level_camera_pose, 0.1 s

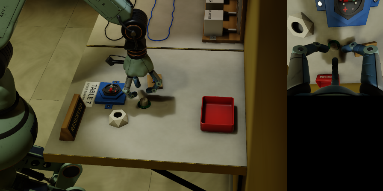R -69 988 1184, 0 100 0, 66 0 75, 36, tips 0 -26 132, 22 13 132, -22 13 132. Base. Camera 1037, -4 65 76, 100 6 0
R483747546500600500566500575036t500500500i500500500m500500500 B500500500

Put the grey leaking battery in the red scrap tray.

R474744550500600500588500548036
